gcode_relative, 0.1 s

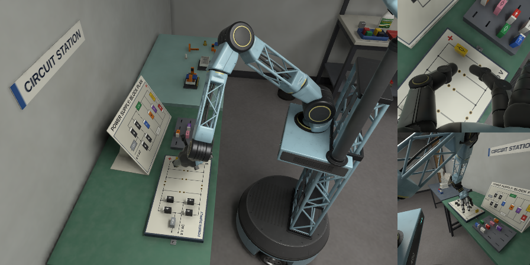R 585 333 82, 39 -40 -83, -68 -74 4, 24, tips 0 -25 176, 30 123 158, 0 22 178, -30 125 157. Camera 243 1141 1127, 23 -68 -70, -94 -35 2

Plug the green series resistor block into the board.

G91 G1 X1.5 Y-18.3 Z-0.2 A0.1 B0.1 C-4.1 S23.8
